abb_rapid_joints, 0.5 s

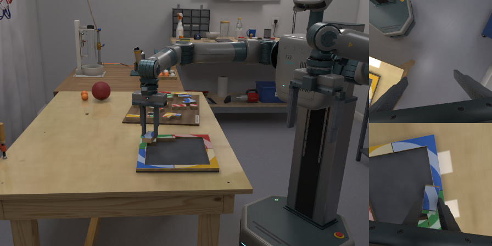R joints 91 23 -93 62 -88 88 0, 762 -189 83, -1 0 -100, 63 -77 -1, 38. L joints 110 58 -93 92 101 -103 35, 603 427 258, 0 0 -100, 0 100 0, 128. Torso joints 598. Base. Camera 1484 1032 620, -56 -76 -33, -81 58 2
T_ROB_R: MoveAbsJ [90.9,23.1,-93.5,62.1,-87.6,87.7,-0.4], vmax, fine, tool0;
T_ROB_R: g_MoveTo 37.9;
T_ROB_L: MoveAbsJ [109.9,57.9,-93.4,91.7,100.9,-103.0,34.7], vmax, fine, tool0;
T_ROB_L: g_MoveTo 128.0;
Set_torso [597.7];
Set_base [0.0,0.0,0.0];

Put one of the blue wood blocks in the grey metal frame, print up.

T_ROB_R: MoveAbsJ [88.4,17.6,-93.7,55.6,-88.9,85.5,-19.5], vmax, fine, tool0;
T_ROB_R: g_MoveTo 25.9;
T_ROB_L: MoveAbsJ [109.9,57.9,-93.4,91.7,101.0,-103.0,34.8], vmax, fine, tool0;
